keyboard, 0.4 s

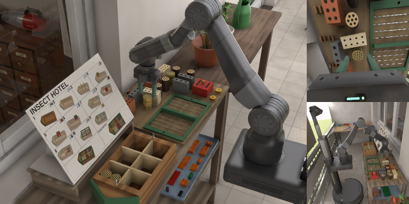R -29 1059 1568, 0 100 0, 87 0 -49, 54. Base. Camera 1995, 0 58 82, 100 0 0

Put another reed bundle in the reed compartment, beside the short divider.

> f18 w1
